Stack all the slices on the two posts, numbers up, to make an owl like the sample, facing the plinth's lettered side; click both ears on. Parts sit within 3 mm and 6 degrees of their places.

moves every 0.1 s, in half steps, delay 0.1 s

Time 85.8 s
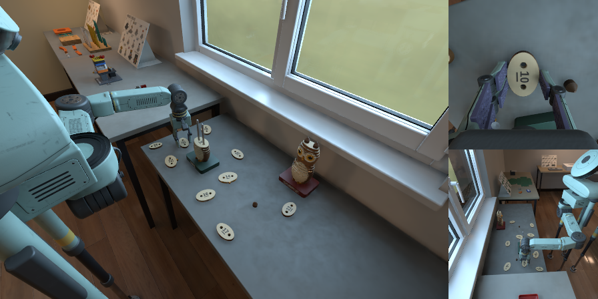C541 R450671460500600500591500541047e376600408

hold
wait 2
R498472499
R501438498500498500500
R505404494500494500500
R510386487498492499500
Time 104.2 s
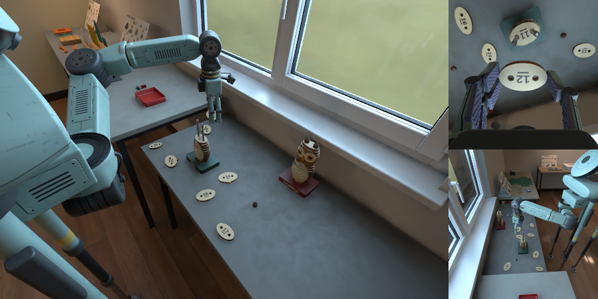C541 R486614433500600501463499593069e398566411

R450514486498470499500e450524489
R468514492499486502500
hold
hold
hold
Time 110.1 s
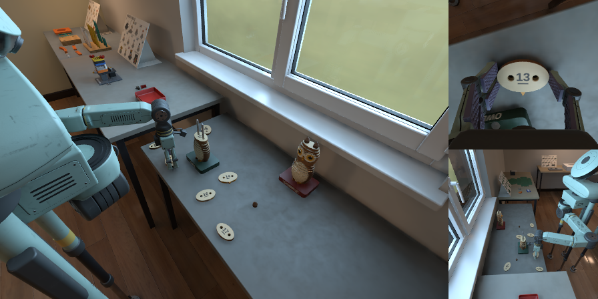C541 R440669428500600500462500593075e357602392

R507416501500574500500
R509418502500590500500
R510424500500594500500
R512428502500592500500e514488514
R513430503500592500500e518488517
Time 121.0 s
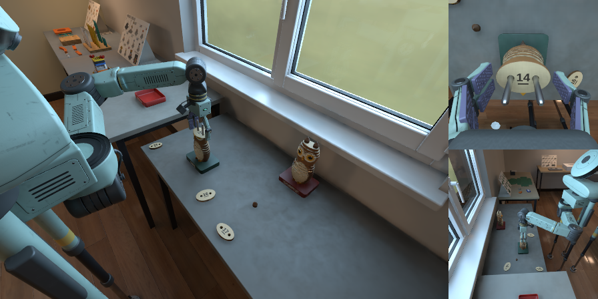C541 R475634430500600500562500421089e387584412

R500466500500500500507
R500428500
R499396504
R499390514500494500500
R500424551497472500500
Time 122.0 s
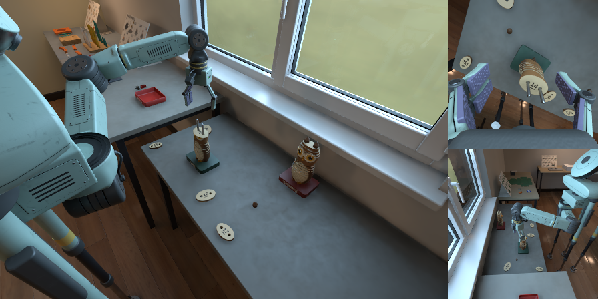C541 R475615450500600499596500471096e395571412

R498556560502406501500
R499558558502408501500
R499558556500408500500
R499558556501408498500
R499560556503408500500
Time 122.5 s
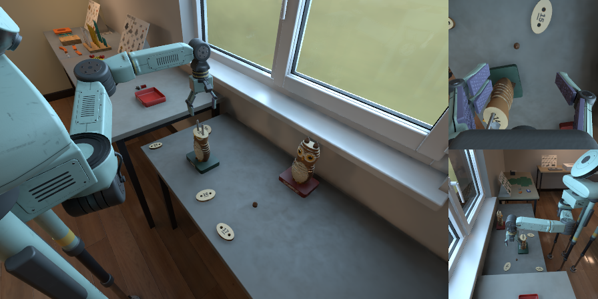C541 R475630465500600499584501554096e400575415

R499560553502408501500
R500562551502408501500
R500564551502408501500
R500566551503410500500
R499570550503416500500
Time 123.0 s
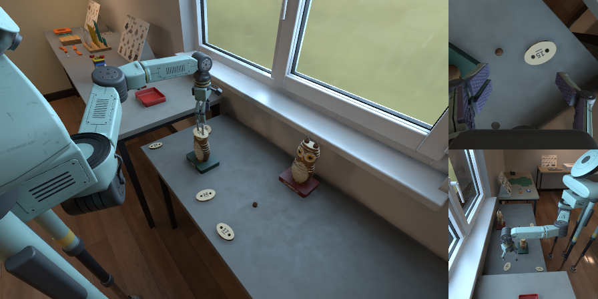C541 R475646479500600499514501599096e407581418

R499568543503442500500
R500558528500474500500
R500534513500492500500
hold
hold
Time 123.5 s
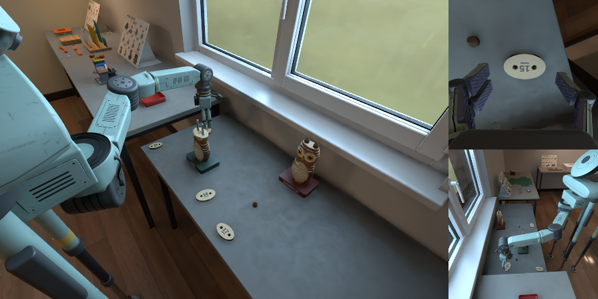C541 R474660487500600499477501597096e414590421

hold
R500530503
R503556505
R503560502
R502544501501500498479
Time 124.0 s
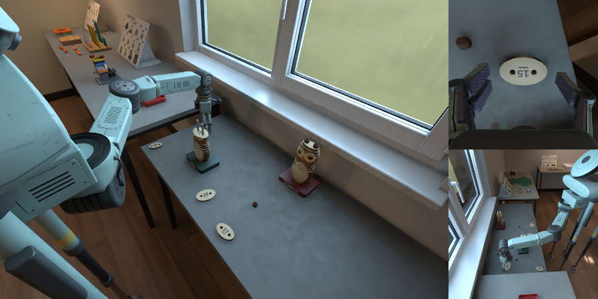C541 R475667488500600499478501597096e415593422

R500524500
hold
hold
hold
hold
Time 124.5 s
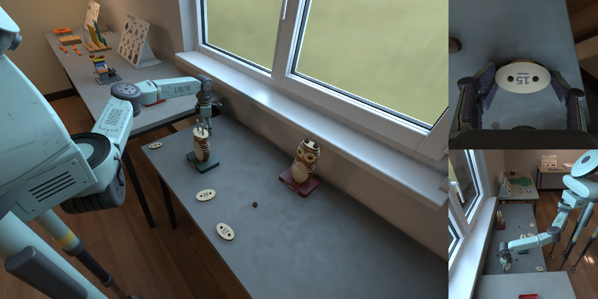C541 R475672488501600500478500597080e415596422

hold
R500500500500500500492
hold
hold
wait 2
R500472497
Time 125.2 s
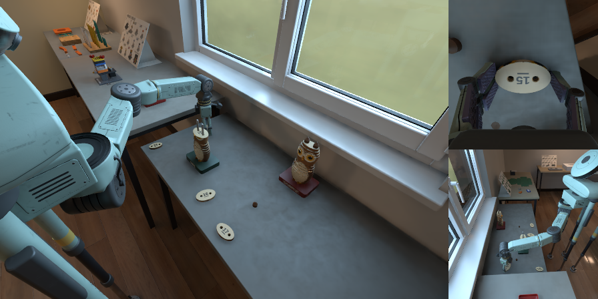C541 R475672488501600500478500597080e415596422

R501442493499498502500
R499412482502492501500
R501396467500486500500
R499390453499482502500
R501388442497480500500
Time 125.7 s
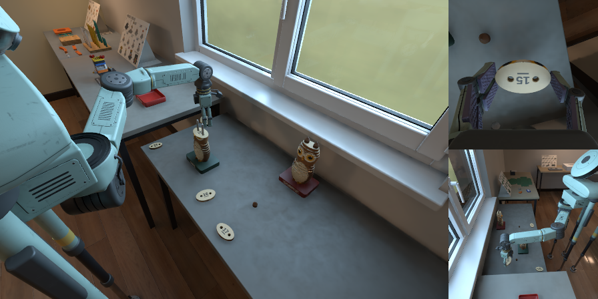C541 R475652483500600501471499596079e411586420

R500396436497480500500
R499398428497480500500e467442474
R500404420497478500500e463460476
R500410416497478500500e462478480
R500424408497480500500e463478479
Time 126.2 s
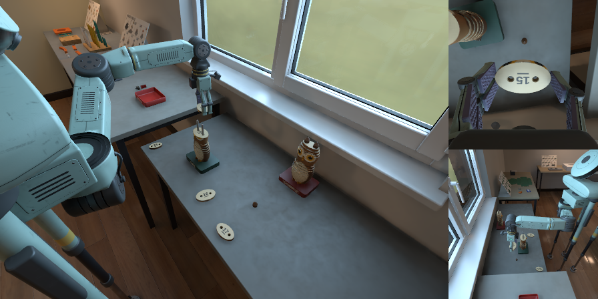C541 R475624464500600501453499588079e401570413

R500438395497480500500e464472474
R501464386499480502500e462490480
R502488389497484500500e466500485
R500508413497490500500e473502489
R500514439
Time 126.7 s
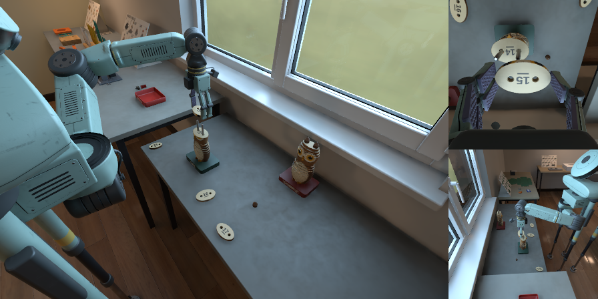C541 R475614438500600501440499580079e391565407

R501512470
hold
hold
R500500500
R498502499
R498510499
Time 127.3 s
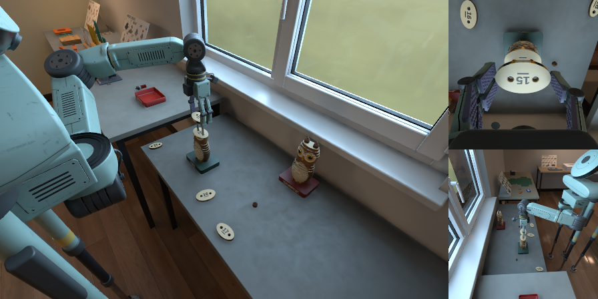C541 R475616430500600500438500579080e389566407

R498520499
R500522500
R500524500
R500534500
R498544499
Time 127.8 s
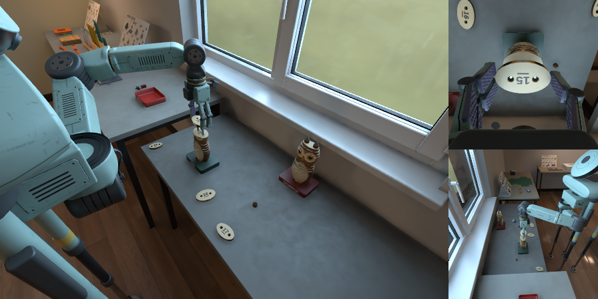C541 R475621430500600500438500579080e388568407

R498548499
R498544499500500500510
R498528499
hold
hold
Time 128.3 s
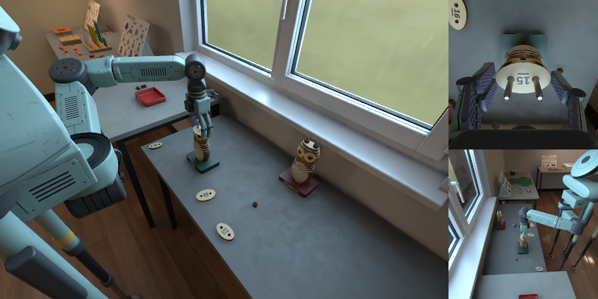C541 R475631430500600500438500579085e387572408

hold
hold
R502468501500500500505
R500434500500500500474
R503406492
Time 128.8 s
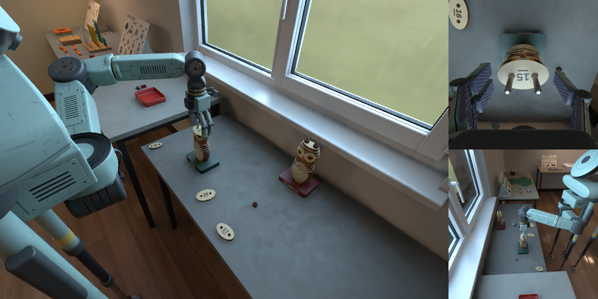C541 R475627430500600500438500579093e387571408

R509398479
R526426442499506502500e523482503
R539474406499510502500e528508517
R536526393500512500500e522516517
R527562396498514499500
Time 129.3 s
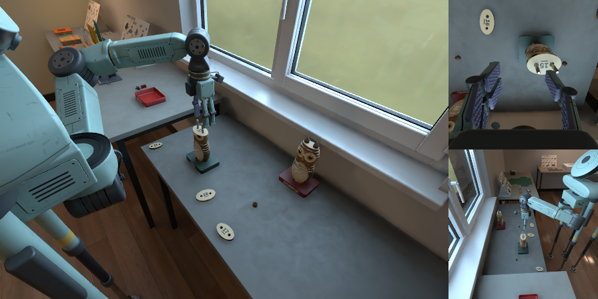C541 R481610415500600500442500581064e391565407

R514586409497516500500
R508602419497516500500
R502608430498516499500
R498610435498516499500
R496610441498516499500
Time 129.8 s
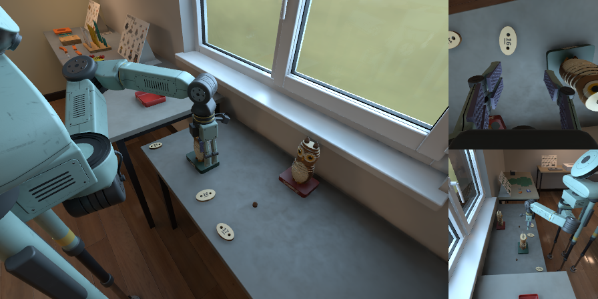C541 R484635393500600500454500589064e395571412

R494608447498514499500
R494586462
R496560479500504500500
R497532490500502500500
R500510497
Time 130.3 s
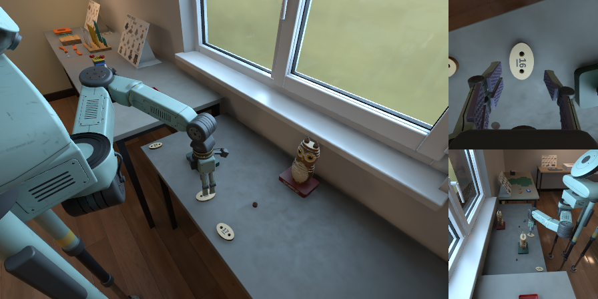C541 R483658383500600500462500593064e400580416

hold
hold
R498528499
R498554496
R498558496
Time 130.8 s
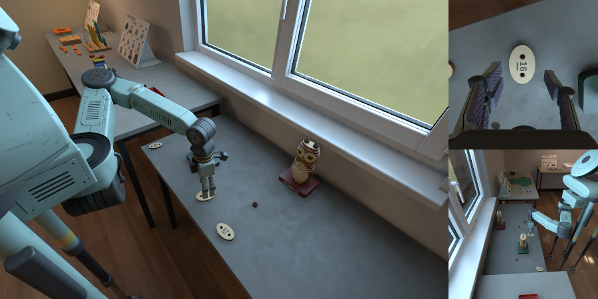C541 R482663383500600500462500592064e401582417

R498544499500500500478
R500524500
hold
hold
hold
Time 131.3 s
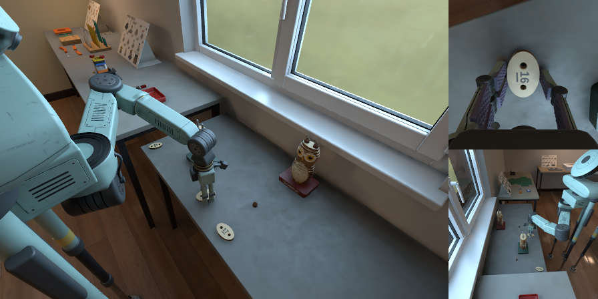C541 R482671382500600500462500592048e403587418

hold
hold
R500500500500500500491
hold
hold
hold
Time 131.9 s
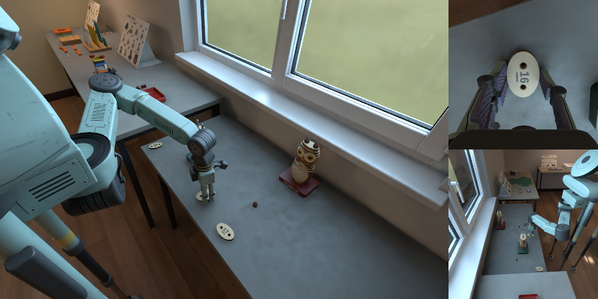C541 R482671382500600500462500592048e402587418

hold
R500470503500502500500
R501436508500508500500e482472491
R504404521501528498500e474464484
R505388535500548500500e470464483
R506380551499562502500e474470484
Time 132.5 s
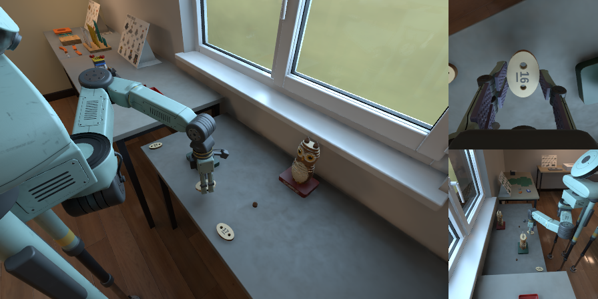C541 R483655385501600500475500597048e399582416

R505378561499570502500e482478488
R503386567500572500500e486488492
R500390574502572501500e492494497
R492400583502572501500e498498499
R486410594502572501500e493476489
